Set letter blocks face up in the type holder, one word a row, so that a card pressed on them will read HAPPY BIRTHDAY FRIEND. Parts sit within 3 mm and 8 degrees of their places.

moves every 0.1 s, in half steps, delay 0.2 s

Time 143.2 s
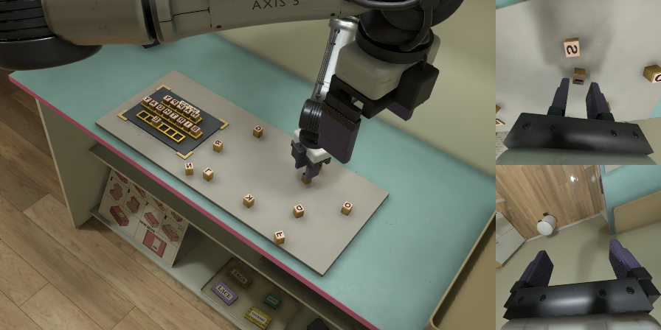C547 R537600359500600500574500567094e456567360 L551755484500600500551500414031e563644532

L500516500500496500500
L500524500
L500528500
L500524500
L500518500
hold
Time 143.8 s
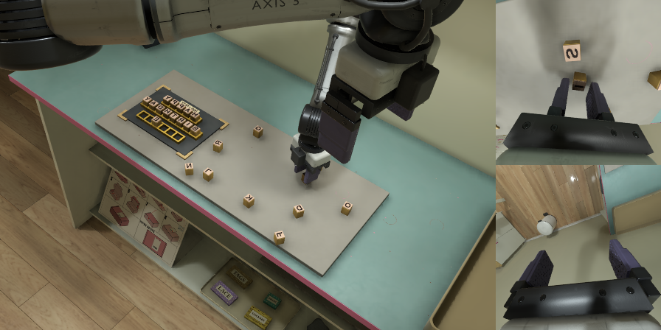C547 R536600359500600500574500567094e456567360 L550761484499600500553500415031e562648530

hold
hold
L500500500500500498469
hold
L500500500500500500500
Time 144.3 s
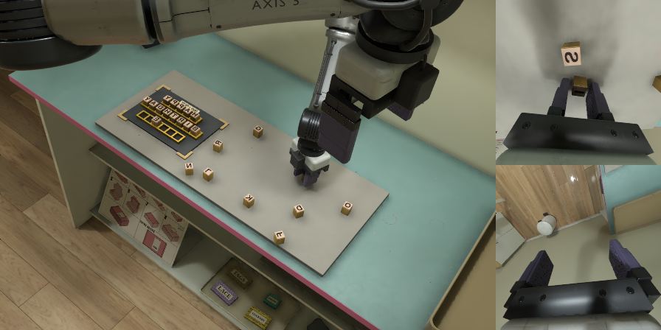C547 R537600359500600500574500567094e456567360 L551762484500600500553500415031e561649529

hold
hold
hold
hold
hold
L500486500
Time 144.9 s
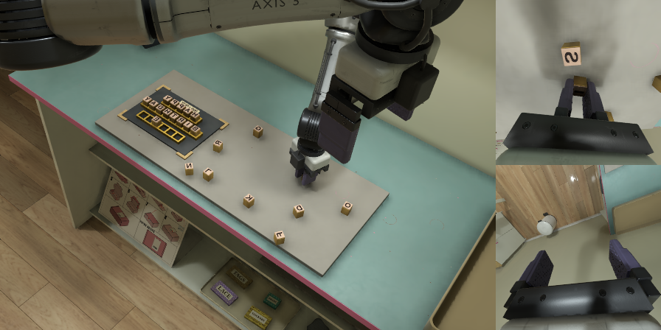C547 R537600359500600500574500567094e456567360 L551762484500600500553500415019e561649529

L498470500
L495452503500496500500
L485444506500492500500
L467454515500480500500
L442474523500466500500
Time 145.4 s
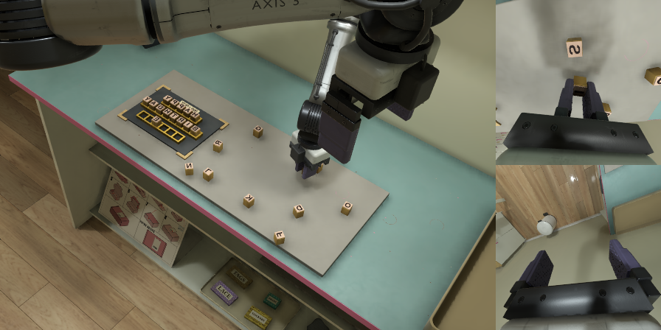C547 R537600359500600500574500567094e456567360 L549753485500600500555500416019e563643534

L414492537500450502500
L396500543500440502500
L386502548500434500500
L382500547500432500500e463528532
L382500549500430500500e459532531
